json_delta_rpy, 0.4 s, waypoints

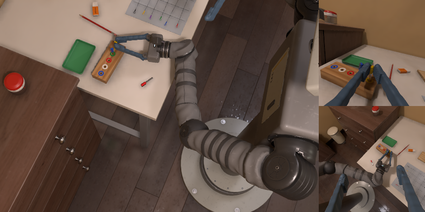R 374 -199 1208, 44 41 -80, 65 -76 -3, 124. L 627 -157 867, 99 9 -9, 9 -100 1, 8. Camera 349 472 2210, 5 -31 -95, -97 -25 3

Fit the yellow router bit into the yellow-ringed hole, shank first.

{"left": {"position": {"x": 0.0, "y": 0.1, "z": -3.0}, "rotation": {"roll": 0.2, "pitch": 0.0, "yaw": 0.0}, "grip": 0.19}}
